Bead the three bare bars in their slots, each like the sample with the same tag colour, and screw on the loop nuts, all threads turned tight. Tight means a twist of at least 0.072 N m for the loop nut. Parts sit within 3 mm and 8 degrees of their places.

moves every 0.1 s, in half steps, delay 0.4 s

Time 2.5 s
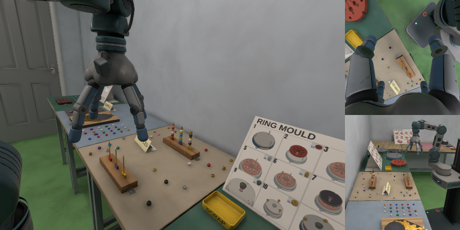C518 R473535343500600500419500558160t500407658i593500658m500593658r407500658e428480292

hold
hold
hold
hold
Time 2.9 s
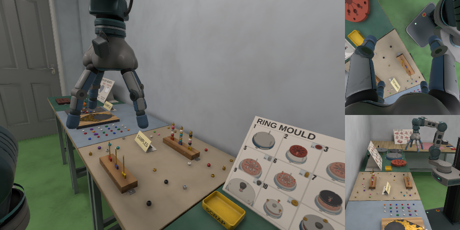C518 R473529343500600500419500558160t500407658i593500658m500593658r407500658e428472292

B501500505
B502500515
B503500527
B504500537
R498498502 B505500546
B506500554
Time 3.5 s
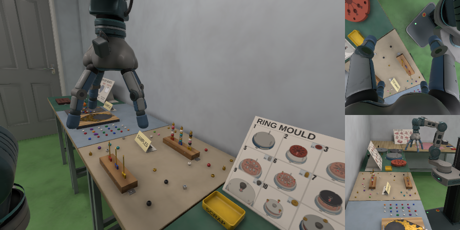C518 R473529344500600500418500558160t500407658i593500658m500593658r407500658e428473293

B508500561
B509501567
B509501572
B509501575
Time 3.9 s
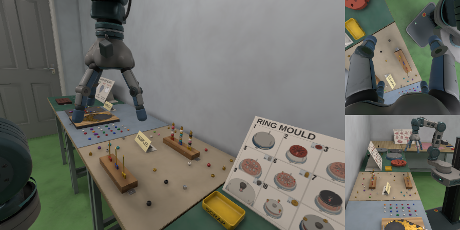C518 R469529354500600500413500549160t500407658i593500658m500593658r407500658e430472298

R498500500 B509501577
B509501578
B509501578
R500500500 B509501575
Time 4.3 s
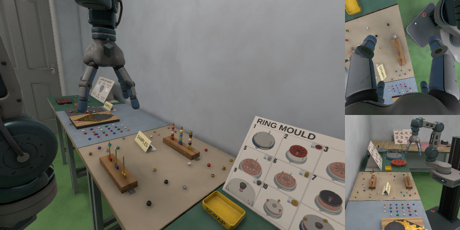C518 R458529373500600500405500530160t500407658i593500658m500593658r407500658e431472310

B509501571
B508501566
B507501560
B507501553
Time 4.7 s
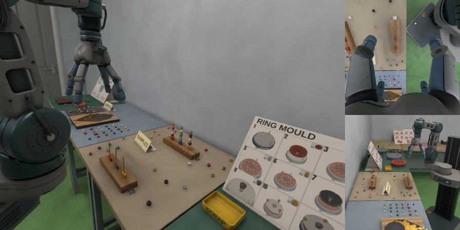C518 R440529391500600500400500507160t500407658i593500658m500593658r407500658e429472324

B506500544
R502500500 B504500534
B503500525
B502500515
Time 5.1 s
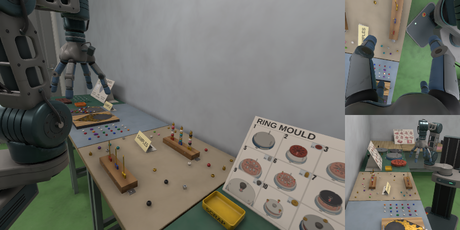C518 R422529403500600500401500486160t500407658i593500658m500593658r407500658e425472335

hold
B501500494
B502500485
B504500475
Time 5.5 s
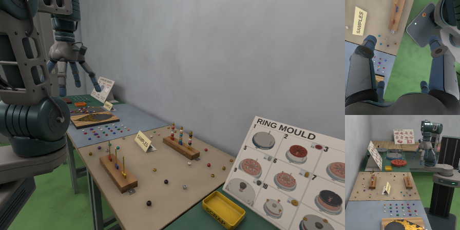C518 R411529408500600500403500475160t500407658i593500658m500593658r407500658e422472341

R502500500 B506500467
B508500459
B510500452
B511500445
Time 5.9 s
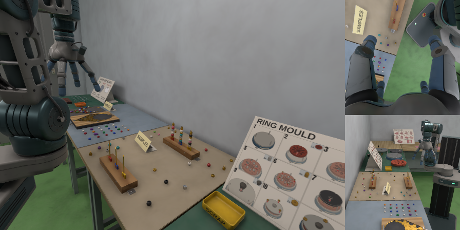C518 R413529408500600500403500477160t500407658i593500658m500593658r407500658e422472341

B512500438
R502500498 B513499432
B514499427
B515499424
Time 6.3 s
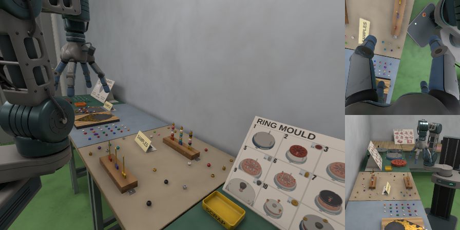C518 R422529408500600500401500488160t500407658i593500658m500593658r407500658e424472341

B516499422
B516499419
B516499417
B516499417
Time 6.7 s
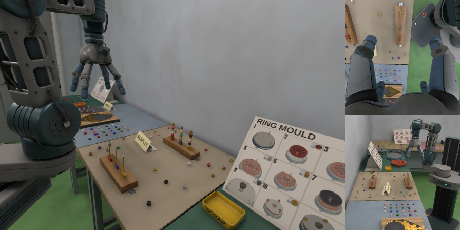C518 R440529405500600500400500508160t500407658i593500658m500593658r407500658e428472339

B516499419
B516499421
B515499423
B514499427
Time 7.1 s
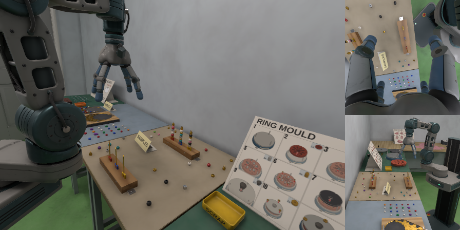C518 R459529397500600500405500531160t500407658i593500658m500593658r407500658e432472336

B513499433
B512499439
B511499445
B510499452
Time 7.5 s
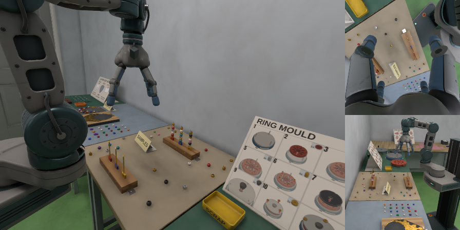C518 R477529385500600500415500553160t500407658i593500658m500593658r407500658e435472332

R500500502 B508499461
B506499470
B505500478
B503500486
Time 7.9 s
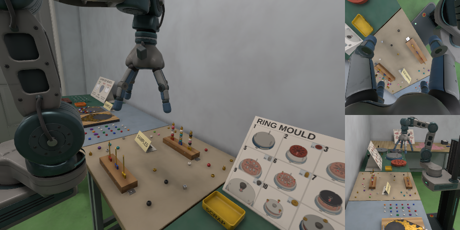C518 R488529373500600500427500568160t500407658i593500658m500593658r407500658e437472328

hold
hold
hold
R500500502
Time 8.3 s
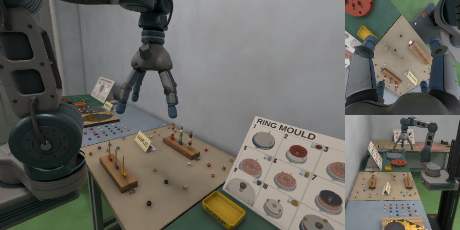C518 R493529365500600500435500576160t500407658i593500658m500593658r407500658e437472326

hold
hold
hold
hold
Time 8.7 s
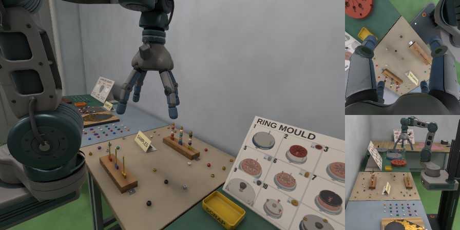C518 R493529365500600500435500576160t500407658i593500658m500593658r407500658e437472326

hold
Re495500486
hold
Re495500482
hold
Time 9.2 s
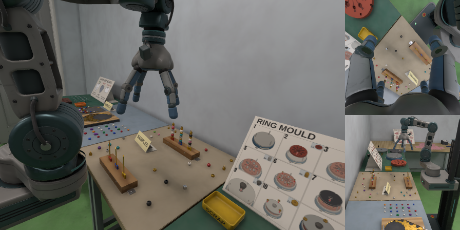C518 R493529365500600500435500576160t500407658i593500658m500593658r407500658e437472326

R498498502t500504500i496500500m500496500r504500500e497500486
R489506516500502500500t500512500i488500500m500488500r512500500e494502494
R477516531500506500500t500512500e492508504
R468530551500512500500t500511500i489500500m500489500r511500500e496512508
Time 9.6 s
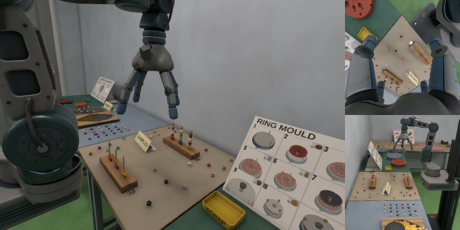C518 R493529365500600500435500576160t500407658i593500658m500593658r407500658e437472324

R459546562500516500500t500511499i490500499m500490499r510500499e508508502
R453556568500520500500t500511500i489500500m500489500r511500500
R451560570500522500500t500511500i489500500m500489500r511500500
R451564572500522500500t500512500i488500500m500489500r512500500
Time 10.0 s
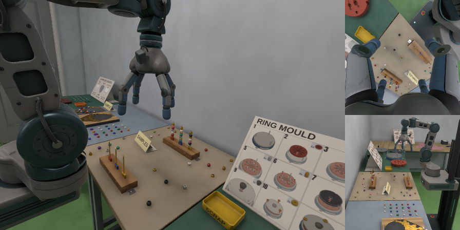C518 R490532370500600500437500578145t500418658i582500658m500582658r418500658e436473323

R451564572502522500500t500512500i489500500m500489500r511500500
R451564570502522500500t500511500i489500500m500489500r511500500
R453564570502522502500t500512500i489500500m500489500r511500500
R453564570502522502500t500512500i489500500m500489500r511500500
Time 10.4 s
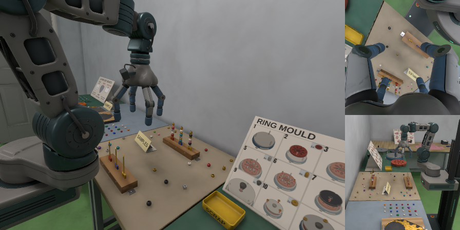C518 R480544384500600499450501587120t500432658i570500658m500570658r430500658e439474324

R451566570502522502500t500512500i488500500m500488500r512500500
R451566570502524500500t500512500i488500500m500488500r512500500
R453566570502524500500t500512500i488500500m500488500r512500500
R453566570502522502500t500513500i487500500m500487500r513500500
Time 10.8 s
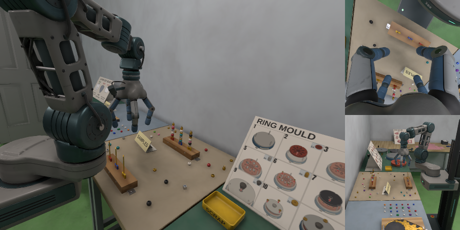C518 R470558399500600499465501594092t500447658i557500658m500558658r443500658e446474332

R451566568502522502500t500513500i487500500m500487500r513500500
R453568568502522502500t500506500i487500500m500487500r513500500
R453568568502524500500t500506500i488500500m500488500r512500500
R455566566502522500500t500507498i491500497m500491497r509500497
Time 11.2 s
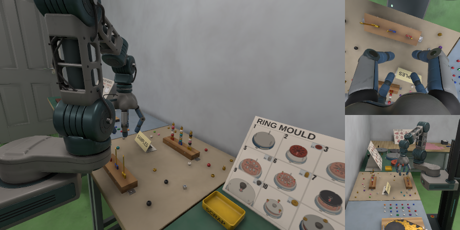C518 R460572414501600499482501598063t500462658i544500658m500544658r456500658e451472349

R457564560502518502500t500503500i496500500m500496500r504500500
R468554547502514502500m500498500e488522576
R479542531502510502500i500500501r500500501e494522550
R489528516
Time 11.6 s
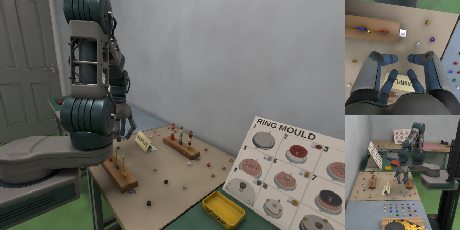C518 R450586428501600499498501600038t500472658i529500658m500529658r471500658e451473372

R496516506
R500508502502500500500
hold
hold
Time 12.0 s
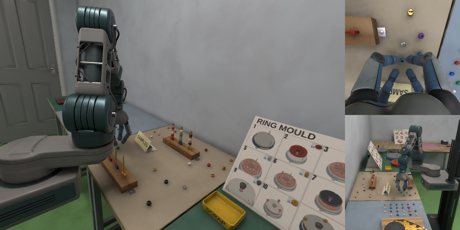C518 R444597436500600499507501600033t500474658i527500658m500526658r473500658e448477389

hold
R500510498t500498500i501500500m500502500r499500500
R502520496
R504526498
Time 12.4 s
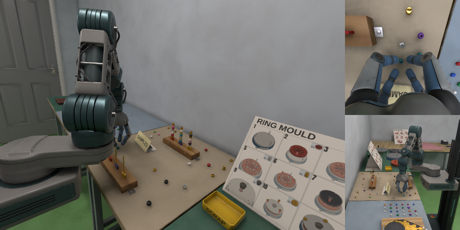C518 R444599437500600500508500600033t500474658i527500658m500526658r473500658e448478391

R502524498
R500518498
R500512498
R502506500
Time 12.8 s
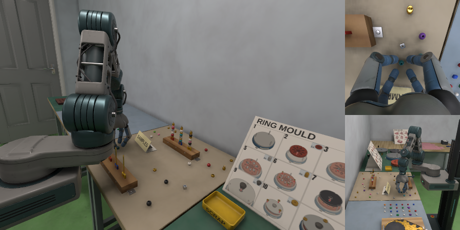C518 R444601436500600500508500600036t500472658i527500658m500528658r473500658e448479392

R502508500
Ri501500500r499500500
hold
hold
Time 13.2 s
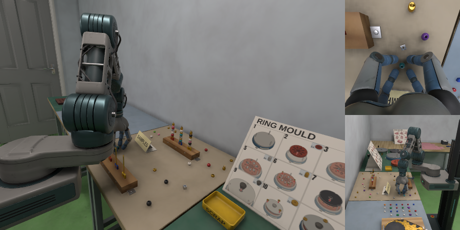C518 R444604436500600500508500600037t500472658i528500658m500528657r473500657e448480395

R500504500
R500500498
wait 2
Rt500499500
hold
Rt500505500i495500500m500495500r505500500
Rt500505500
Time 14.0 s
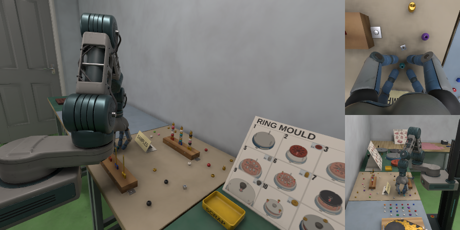C518 R444604436500600500508500600037t500472657i528500657m500528657r472500657e448480395

Rt500505500i495500500m500495500r505500500
Rt500505500i495500500m500495500r505500500
Rt500505500i495500500m500495500r505500500
Rt500505500i495500500m500495500r505500500
Rt500505500i495500500m500495500r505500500
Rt500505500i495500500m500495500r505500500
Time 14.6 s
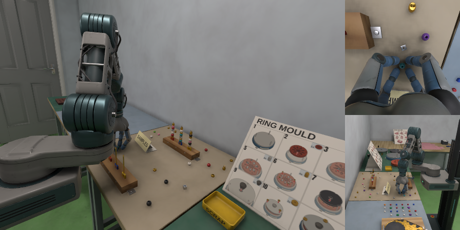C518 R444604436500600500508500600028t500477657i523500657m500524658r477500657e448480395

Rt500505500i495500500m500495500r505500500
Rt500505500i495500500m500495500r505500500
Rt500502499i497500499m500497499r503500499
Rt500504497i493500496m500493496r507500496
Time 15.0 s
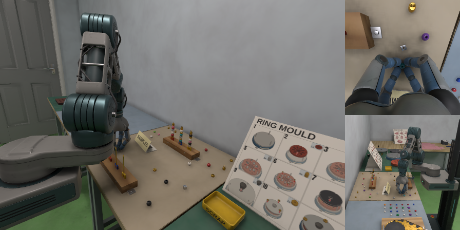C518 R444604436500600500508500600016t500483658i518500658m500518658r482500658e448480394

hold
hold
Ri494500497r506500497
hold
